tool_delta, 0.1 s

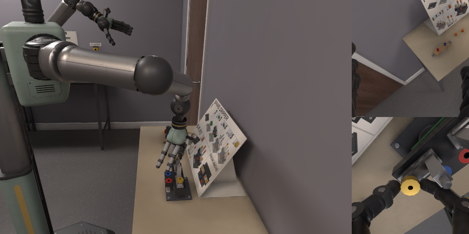R 23 551 807, -2 100 -3, -55 -4 -84, 23, tips 0 -22 145, 23 102 130, 0 20 146, -23 99 132. L -297 130 1353, 80 57 -20, -47 38 -80, 126, tips 0 76 145, 23 -74 147, 0 -74 147, -23 -74 147. Camera 657, 1 41 91, 100 -3 0

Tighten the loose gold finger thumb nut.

R500500500500498550481t500512496i500494505m500484494r500497502 L500500500
